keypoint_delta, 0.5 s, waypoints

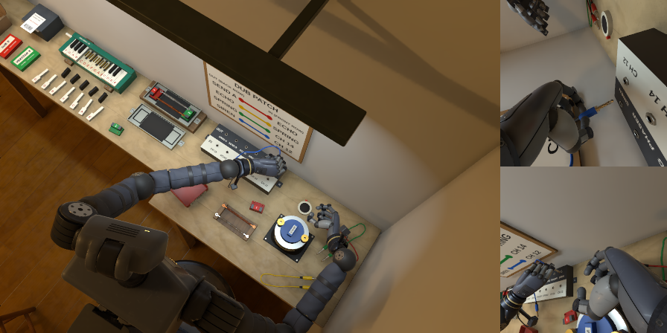R 244 1473 418, -75 33 57, 66 36 66, 13, tips 17 27 106, 17 67 107, 6 44 74, -10 40 66, -21 39 60. L 144 1535 639, 56 39 73, -82 12 56, 1, tips 19 -34 107, 20 -56 109, 6 -45 63, -10 -43 56, -22 -42 51. Base. Camera 1647, 2 93 37, 100 -2 0

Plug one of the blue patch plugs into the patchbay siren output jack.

R500500500497498497503501503t500500500i500500500m500500500r500500500l500500500 L500521492504459512497464517t501492496i501508495m500501501r500500500l501501501
